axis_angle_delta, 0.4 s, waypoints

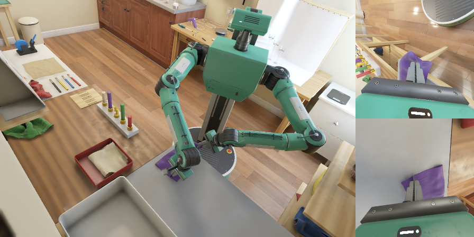R 717 -86 837, -18 -25 -95, -41 -86 31, 2. L 481 -20 833, -17 -60 -78, 33 72 -62, 2. Base. Camera 1306 21 1727, -72 -17 -67, -35 92 14

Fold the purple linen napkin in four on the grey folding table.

right position: 0.1 0.3 -1.0; rotation: -0.98 0.22 -0.01 1.5; gripper: 0.0
left position: 0.2 0.1 -0.9; rotation: -0.91 0.42 0.00 10.4; gripper: 0.0
base: 0.0 0.0 0.0
